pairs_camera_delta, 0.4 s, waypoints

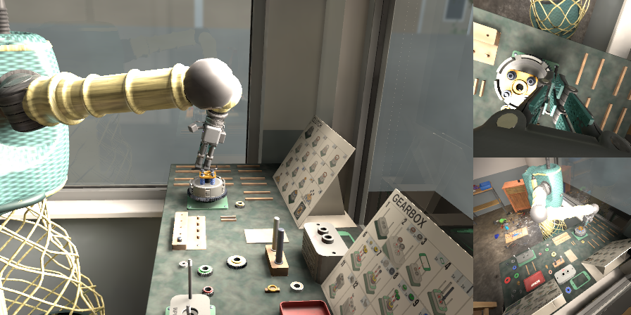R -120 22 1482, -27 92 29, -10 -33 94, 5. Base. Camera 640, 3 -94 -33

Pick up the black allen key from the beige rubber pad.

position x=+0 y=+9 z=+3 rotation rx=+0.2 ry=+0.2 rz=-0.4 grip=-1 | base forward=+0 left=+0 turn_left=+0.1
